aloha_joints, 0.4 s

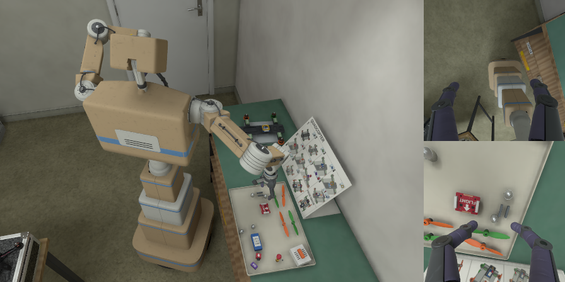R joints 84 137 -122 114 -54 -9 29, -31 -571 62, 0 0 -100, 84 55 0, 60, tips 0 -39 146, 0 38 147. L joints 125 12 -117 100 -65 30 -94, 383 144 280, 0 0 -100, 0 -100 0, 126, tips 0 75 146, 0 -74 147. Torso joints 616. Base. Camera -814 -511 1293, 64 17 -75, 25 -97 -1
[2.179, 0.215, -2.050, 1.740, -1.140, 0.525, -1.646, 1.00, 0.000, 0.075, 0.146, 0.000, -0.074, 0.147, 1.462, 2.392, -2.134, 1.983, -0.940, -0.163, 0.503, 0.48, 0.000, -0.039, 0.146, 0.000, 0.038, 0.147, 0.616, 0.000, 0.000, 0.000]

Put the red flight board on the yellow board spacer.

[2.170, 0.213, -2.053, 1.740, -1.136, 0.516, -1.644, 1.00, 0.000, 0.075, 0.146, 0.000, -0.074, 0.147, 1.380, 2.449, -2.270, 1.860, -0.738, -0.069, 0.491, 0.48, 0.000, -0.038, 0.146, 0.000, 0.039, 0.146, 0.620, 0.000, 0.000, 0.000]
